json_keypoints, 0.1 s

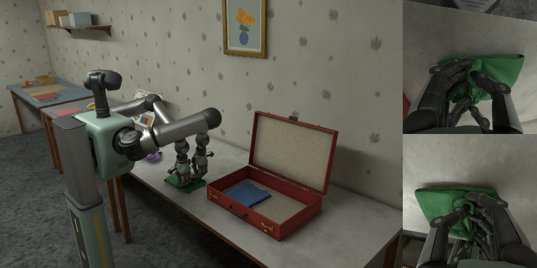R 495 -127 50, -5 20 -98, -1 -98 -20, 3, tips 0 -7 143, 23 4 145, 0 13 147, -23 4 145. L 381 -128 51, 6 20 -98, 1 98 20, 4, tips 0 9 143, 23 -7 145, 0 -13 147, -23 -6 145. Base. Camera -542 -1434 949, 59 72 -36, 75 -65 -6
{"right": {"points": [501.5, -151.0, 167.0, 495.2, -115.7, 51.9, 494.9, -137.8, 47.4], "thumb": [0.0, -7.4, 143.1], "index": [23.0, 3.6, 144.9], "middle": [0.0, 12.8, 147.3], "ring": [-23.0, 3.6, 144.9]}, "left": {"points": [373.8, -152.0, 168.3, 381.0, -116.7, 53.2, 380.7, -140.2, 48.5], "thumb": [0.0, 8.8, 143.0], "index": [23.0, -6.6, 144.8], "middle": [0.0, -12.8, 146.8], "ring": [-23.0, -5.9, 144.7]}, "base": [0.0, 0.0, 0.000]}

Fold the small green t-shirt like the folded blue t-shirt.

{"right": {"points": [502.0, -152.2, 166.9, 495.2, -120.1, 51.1, 494.9, -139.7, 47.4], "thumb": [0.0, -0.8, 140.1], "index": [23.0, 4.2, 144.9], "middle": [0.0, 4.2, 144.4], "ring": [-23.0, 3.3, 144.4]}, "left": {"points": [373.8, -152.8, 168.9, 381.0, -121.9, 52.7, 380.8, -141.7, 49.2], "thumb": [0.0, 2.1, 140.1], "index": [23.0, -5.1, 144.2], "middle": [0.0, -4.8, 143.8], "ring": [-23.0, -5.0, 145.0]}, "base": [0.0, -0.1, 0.000]}
